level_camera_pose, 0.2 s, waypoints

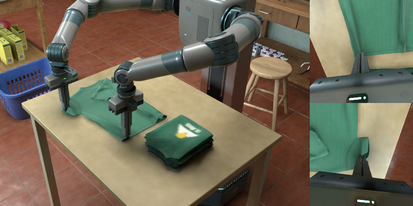R -379 921 1306, 0 100 0, -75 -1 -67, 2. L -106 907 1116, -4 100 -3, 74 5 67, 2. Base. Camera 936, 0 57 82, 100 -1 0
R405730576500600500425499433002 L473727529496600497574505567002 B500500500

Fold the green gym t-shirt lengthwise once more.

R406728578500600500425500433000 L473726529497600498574504567000
